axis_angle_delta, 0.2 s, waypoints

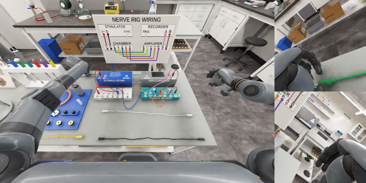R 521 -430 174, 48 -1 -88, 88 0 48, 27, tips 17 25 123, 25 69 125, 6 69 125, -13 40 66. L 759 433 7, -1 1 -100, -93 -36 0, 9, tips 18 -28 107, 26 -64 109, 6 -44 74, -13 -40 67. Base. Head 0 52. Camera 125 0 569, 62 0 -79, 0 -100 0

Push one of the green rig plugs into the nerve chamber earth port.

right position: 0.0 0.0 0.0; gripper: 2.8; thumb: -0.1 0.0 0.0; index: 0.0 0.0 0.0; middle: 0.0 0.1 0.0; ring: 0.0 0.1 -0.1
left position: 0.0 0.0 -0.6; rotation: 0.18 0.28 -0.94 0.1; gripper: 1.0; thumb: 0.0 0.0 0.0; index: 0.0 0.0 0.0; middle: 0.0 0.0 -0.1; ring: 0.0 0.0 0.0
base: 0.0 0.0 0.0
